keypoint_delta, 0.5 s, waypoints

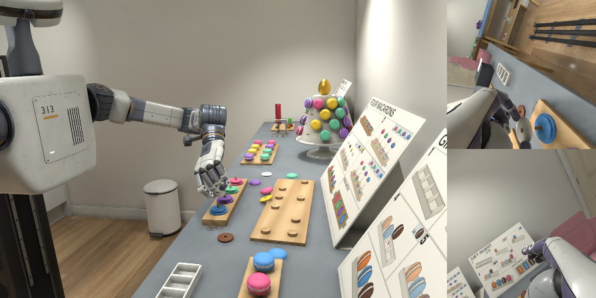R -306 30 313, 78 31 55, 59 -7 -80, 96, tips 15 -12 123, 21 106 124, 4 106 125, -13 107 122, -28 104 102. L -30 313 772, 38 90 -21, 49 0 87, 19, tips 17 -23 107, 17 -69 108, 7 -45 63, -10 -42 56, -22 -41 51. Base. Camera 377, -2 24 97, 100 7 0

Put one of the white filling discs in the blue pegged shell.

R500500500 L496515497497497487512497514t500494498i501507498m500500500r500500500l500500500
